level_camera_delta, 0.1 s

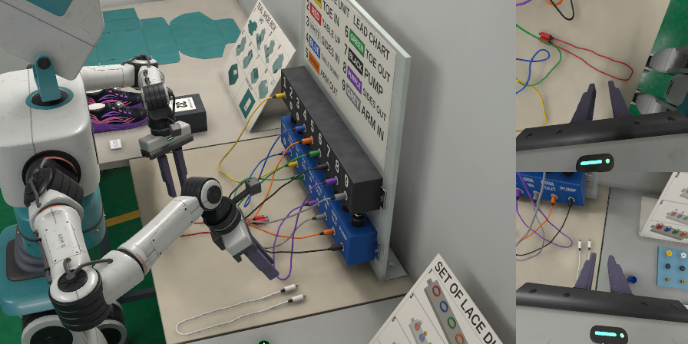R 2 1025 1079, 48 87 13, 26 0 -96, 26. L -230 1098 1454, 14 98 -15, -76 1 -65, 29. Base. Camera 2047, -1 58 81, 100 2 0

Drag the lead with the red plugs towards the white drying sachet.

R500500500500500500500 L462511457513532509500 B500500500
